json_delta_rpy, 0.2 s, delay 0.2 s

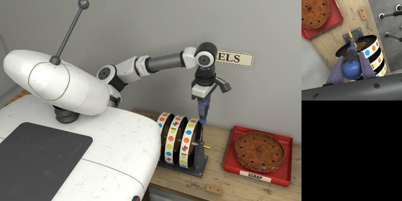R 603 -234 322, 1 -2 -100, -97 24 -2, 31. Base. Camera -238 -374 1009, 74 30 -60, 34 -94 -6

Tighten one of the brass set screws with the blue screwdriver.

{"arm": {"position": {"x": -0.2, "y": 0.9, "z": -0.1}, "rotation": {"roll": 0.1, "pitch": -0.1, "yaw": -24.0}, "grip": 0.20}}
